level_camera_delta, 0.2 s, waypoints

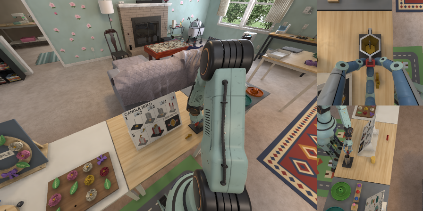R 291 664 499, 37 90 23, 7 22 -97, 13, tips 0 -17 146, 16 9 147, -8 5 143. Base. Camera 784, 0 71 70, 100 0 0

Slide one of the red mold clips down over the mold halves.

R499524500500500500487t500506498i495493497m500500500
